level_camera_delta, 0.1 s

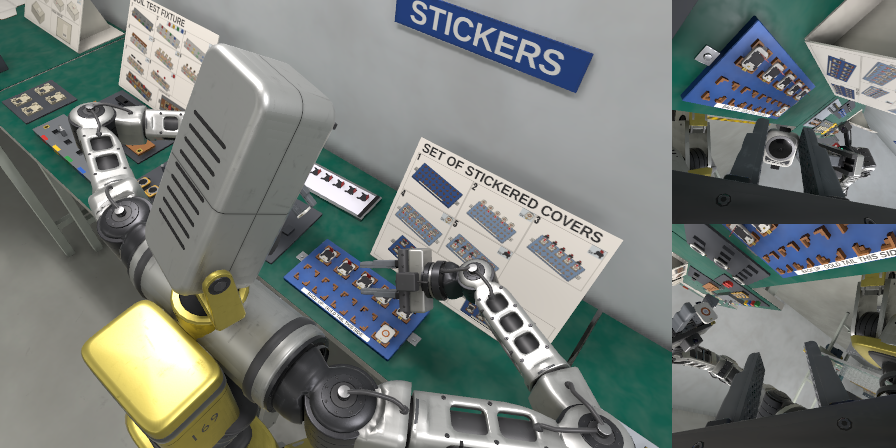R 59 747 500, -85 41 32, 3 64 -77, 39. L -71 752 691, 60 61 -52, 75 -66 10, 29. Base. Camera 899, 0 76 65, 100 0 0

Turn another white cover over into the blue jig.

R489486510505506517500 L512488471483495492498 B500500500
